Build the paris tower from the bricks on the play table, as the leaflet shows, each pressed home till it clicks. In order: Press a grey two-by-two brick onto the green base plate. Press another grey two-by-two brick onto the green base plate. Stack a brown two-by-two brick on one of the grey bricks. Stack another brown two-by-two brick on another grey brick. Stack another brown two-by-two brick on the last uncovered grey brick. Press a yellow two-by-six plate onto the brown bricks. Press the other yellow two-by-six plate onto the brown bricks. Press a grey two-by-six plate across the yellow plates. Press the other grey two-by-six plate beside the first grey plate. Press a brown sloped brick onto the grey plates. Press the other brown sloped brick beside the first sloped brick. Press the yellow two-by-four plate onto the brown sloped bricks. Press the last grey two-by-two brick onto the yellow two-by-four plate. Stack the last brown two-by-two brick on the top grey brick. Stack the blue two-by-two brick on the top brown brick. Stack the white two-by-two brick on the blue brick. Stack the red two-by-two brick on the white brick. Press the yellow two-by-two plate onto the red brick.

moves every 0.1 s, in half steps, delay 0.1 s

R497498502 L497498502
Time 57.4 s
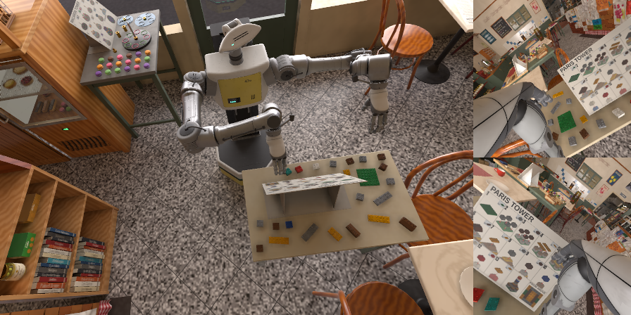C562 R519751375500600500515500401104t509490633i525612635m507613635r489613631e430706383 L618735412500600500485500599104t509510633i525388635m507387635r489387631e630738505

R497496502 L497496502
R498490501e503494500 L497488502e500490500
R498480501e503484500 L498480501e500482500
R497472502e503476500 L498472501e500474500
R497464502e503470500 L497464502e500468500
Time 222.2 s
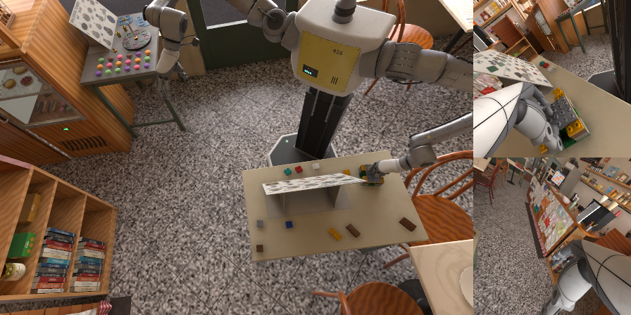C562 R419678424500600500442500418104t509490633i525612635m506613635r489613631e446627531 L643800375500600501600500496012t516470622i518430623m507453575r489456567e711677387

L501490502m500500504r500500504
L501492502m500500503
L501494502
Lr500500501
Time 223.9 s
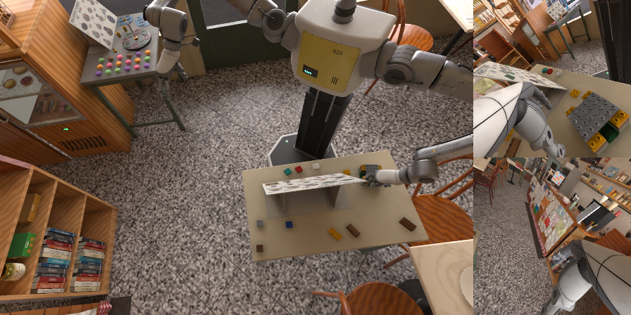C562 R419678424500600500442500418104t509490633i525612635m506613635r489613631e446626531 L632790355500600499596500472050t511495634i516405635m507453580r489456571e695664354

L470504447501520502500t500498500e456508448
L461506432501528502500e439518436
L452506416502534499500e425518427
L446506405500538497500
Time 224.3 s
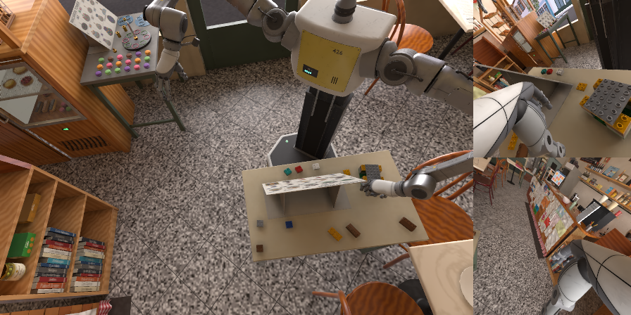C562 R419678424500600500442500418104t509490633i525612635m506613635r489613631e447626531 L624791342499600499589500455049t511494634i516405635m507453580r489456571e682667341

L445506404502538499500
L444506402500538500500
L447508407500536500500
L451512419500532500500
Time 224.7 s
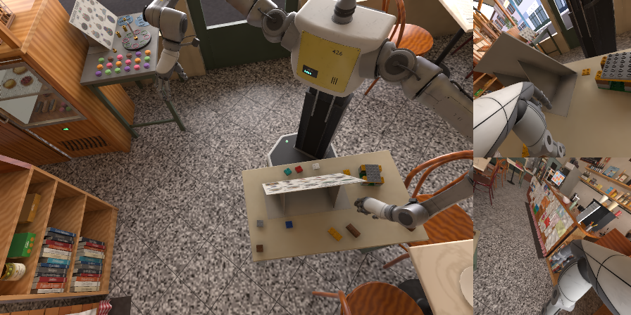C562 R419678424500600500442500418104t509490633i525612635m506613635r489613631e447626531 L613793321500600500573500432048t511493634i516405635m507453580r489456571e664672328

L459518433500526500500
L472528456499516498500
L485532476499508498500
L495526494
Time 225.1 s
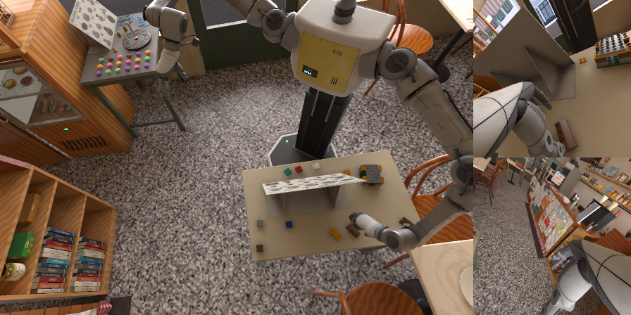C562 R419678424500600500442500418104t509490633i525612635m506613635r489613631e447626531 L605798308500600500561500421048t511493634i516405635m507453580r489456571e651681324

L500516500
L501508502
hold
hold
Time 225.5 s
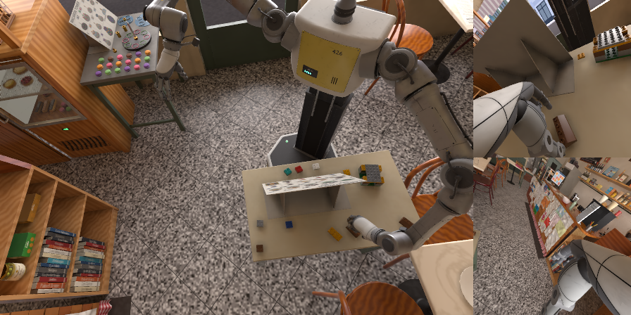C562 R419678424500600500442500418104t509490633i525612635m506613635r489613631e447626531 L605802307500600500561500420048t511493634i516405635m507453580r489456571e650683324

L500510503
L501520504498502501500
L502526503
L501528502
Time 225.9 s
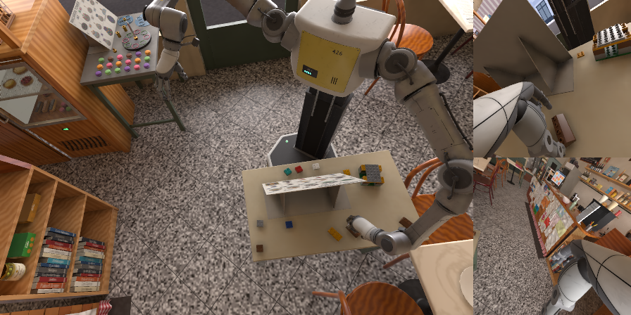C562 R419678424500600500442500418104t509490633i525612635m506613635r489613631e447626531 L605805308500600500560500420048t511493634i516405635m507453580r489456571e649687325

L501526502
L500522503
L501516502
L501510502t501498498i500503498
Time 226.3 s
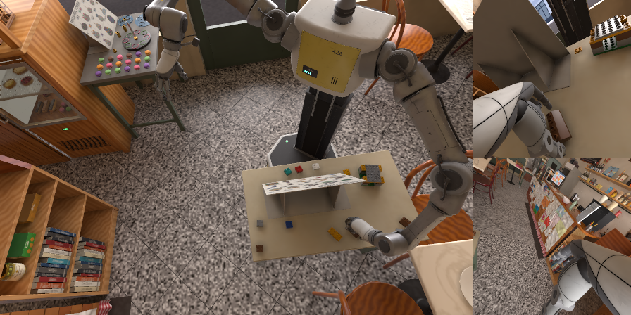C562 R419678424500600500442500418104t509490633i525612635m506613635r489613631e447626531 L605810308500600500560500420048t511493634i516405635m507453580r489456571e647692326

L501504502t501494495i500506495
L500502503
Lt500492500i500507500m500500499r500500499
Lt501485499i501515499m500500497r500500497
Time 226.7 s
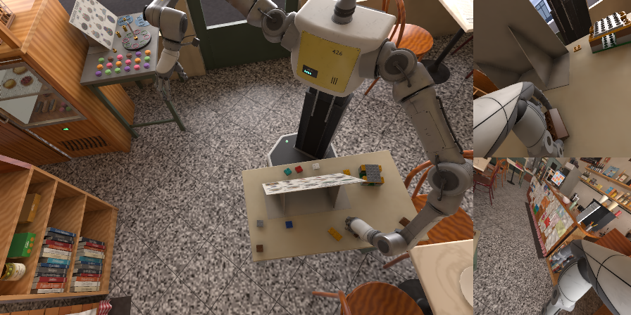C562 R419678424500600500442500418104t509490633i525612635m506613635r489613631e447626531 L605812308500600500560500420041t513488629i516410631m507453580r489456571e647693326

Lt500486499i501514499m500500496
Lt501484497i502516497r500500497
L501496502t501480496i502519496m500500497r500500497
L501482502t501480497m500500497r500500497e498482494
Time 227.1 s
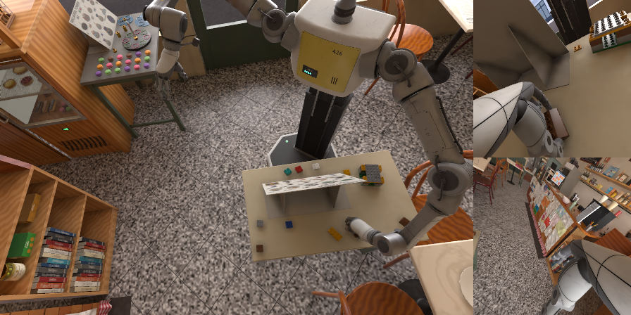C562 R419678424500600500442500418104t509490633i525612635m506613635r489613631e447626531 L605812308500600499560500420038t513487631i516412632m507453576r489456568e647692326

L502462503t501481497m500500497r500500497
L509446508500504500500t501480497m500500497r500499497
L522436519500510500500t501480496i502519497m500500497r500499497
L544442539502518499500t501480496m500500497r500499497
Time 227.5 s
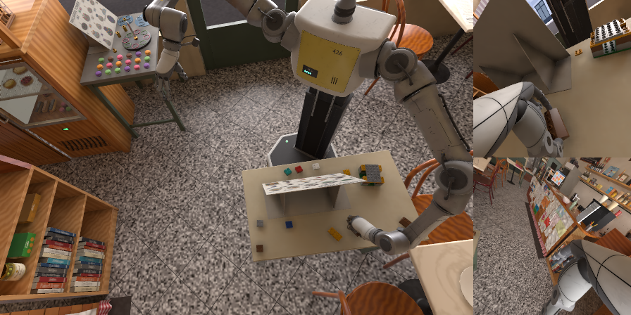C562 R419678424500600500442500418104t509490633i525612635m506613635r489613631e447626531 L606803309500600499558499419038t513486631i516412632m507453572r489456564e651681324

L563452558503524500500t501480496m500500497
L570464570503526500500t501480497m500499497r500499498
L571472577502526499500t501480497
L565476583502526499500t501480497m500499499r500499499
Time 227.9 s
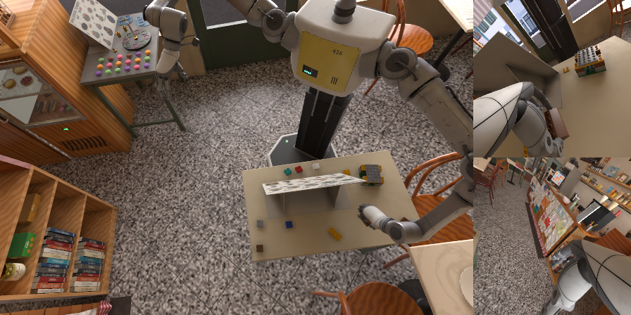C562 R419678424500600500442500418104t509490633i525612635m506613635r489613631e447626531 L619793321500600499543499410038t513486631i517412632m507452568r489455561e662670327

L558476587503526500500t501480496e531460514
L551478592503526500500t501480496e524468512
L545480596502526499500t501480496e532480519
L540482600502528499500t501480497e530486520
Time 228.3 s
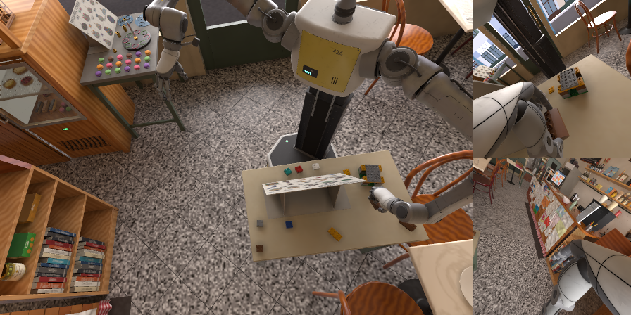C562 R419678424500600500442500418104t509490633i525612635m506613635r489613631e447626531 L631789340500600499525499403038t513486630i517412632m507452568r489454560e670662331

L537484600502528499500t501480497e524486515
L536484601502526499500t501480497e522492516
L535486599504526499500t501480496e519500516
L532492589503522500500t501480496e513502510
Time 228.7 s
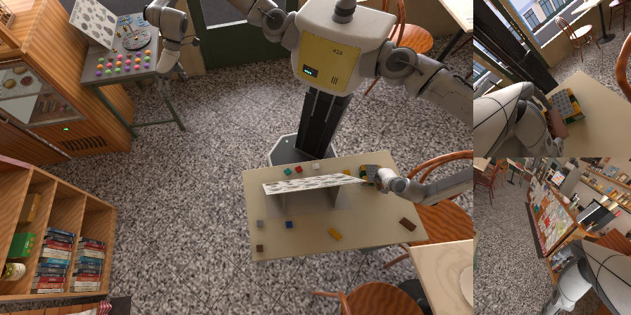C562 R419678424500600500442500418104t509490633i525612635m506613635r489613631e447626531 L639785361500600498506498400038t513486631i517412632m507452568r489454560e676660335

L525504574502518499500t501480496e508516504
L518518551502512499500t501480497e501526502
L510526530502508499500t501480497
L504524512t501480497
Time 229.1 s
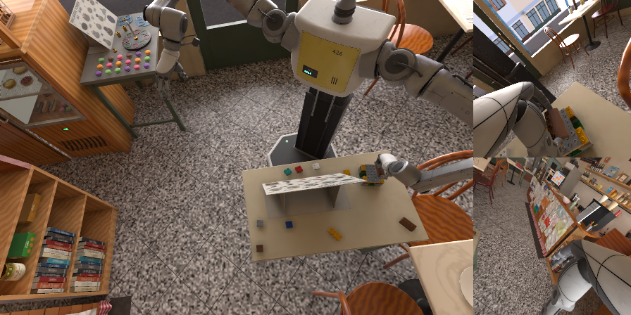C562 R419678424500600500442500418104t509490633i525612635m506613635r489613631e447627531 L643787374500600499494499400038t513486630i517412632m507452568r489454560e676664336

L501516504t501480496
L501506502t501480496
Lt501480496
L501500502t501480497
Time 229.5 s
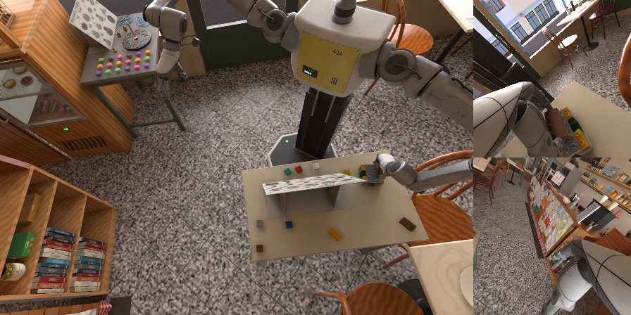C562 R419678424500600500442500418104t509490633i525612635m506613635r489613631e447627531 L643790375500600499493500400038t513486630i517412632m507452568r489454560e675666335

Lt501480497
Lt501480497
L502510499t501480496
L502520499t501480496
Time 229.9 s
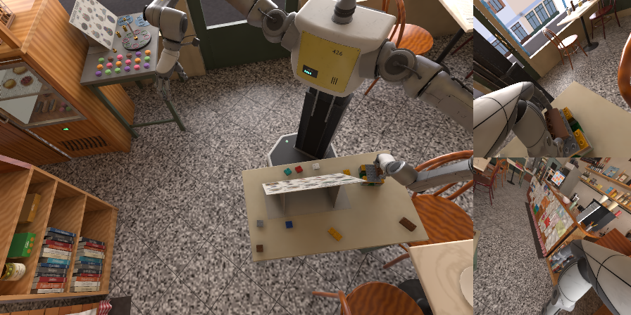C562 R419678424500600500442500418104t509490633i525612635m506613635r489613631e447627531 L643791375500600499493499400038t513486630i517412632m507452568r489454560e675667335

L501522502t502480496
L503518500500500500500t502480497
L501514502t502480497
L501508502t502480497
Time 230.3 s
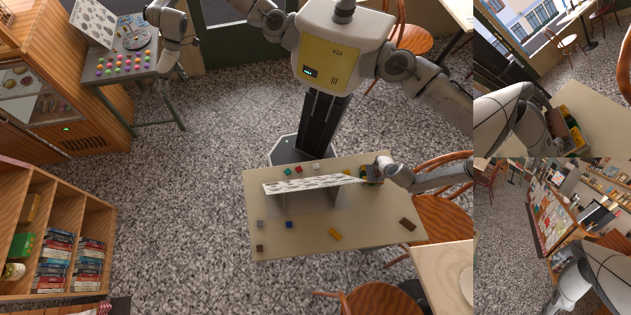C562 R419678424500600500442500418104t509490633i525612635m506613635r489613631e447627531 L643796375500600500493500400038t513486630i517412632m507452568r489454560e673671334

L501504502t502480496
L501502502t502480496
L502502503t502480496
L501500504t502480497
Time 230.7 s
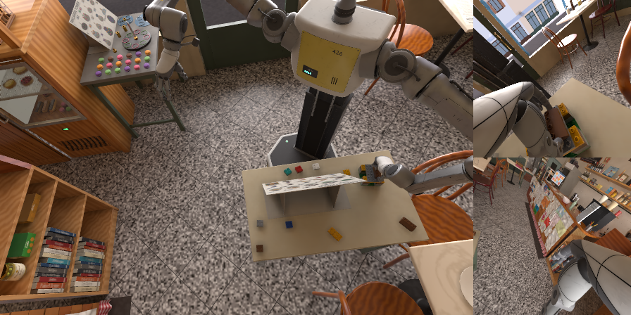C562 R419678424500600500442500418104t509490633i525612635m506613635r489613631e447627531 L644796375500600500493500400038t513486630i517412632m507452568r489454560e673671334

L500500503t502480497
L497500500t502480497
L499500496t502480496
L502500496t502480496
